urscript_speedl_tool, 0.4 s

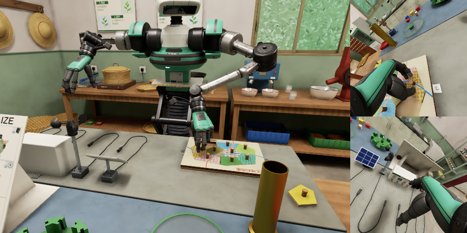R -393 181 847, 0 100 -1, -42 0 -91, 96, tips 15 -12 123, 21 106 124, 4 106 125, -13 107 122, -28 104 102. L 93 396 729, 1 100 -2, -18 2 98, 31, tips 15 -24 125, 24 -69 126, 6 -70 125, -10 -41 65, -22 -40 59. Base. Camera 445, 0 35 94, 100 1 0

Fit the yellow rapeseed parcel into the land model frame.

speedl(in_tool([0.000, 0.000, 0.000, 0.00, 0.00, 0.00]), a=5) # right
rq_move(0) # right
set_thumb([0.000, 0.000, 0.000]) # right
set_index([0.000, 0.000, 0.000]) # right
set_middle([0.000, 0.000, 0.000]) # right
set_ring([0.000, 0.000, 0.000]) # right
set_little([0.000, 0.000, 0.000]) # right
speedl(in_tool([-0.081, -0.100, -0.060, -0.02, 0.01, -0.08]), a=5) # left
rq_move(171) # left
set_thumb([0.000, 0.000, 0.000]) # left
set_index([0.000, 0.000, 0.000]) # left
set_middle([0.000, 0.000, 0.000]) # left
set_ring([0.000, 0.000, 0.000]) # left
set_little([0.002, 0.003, 0.002]) # left
set_base([0.000, 0.000, 0.000])
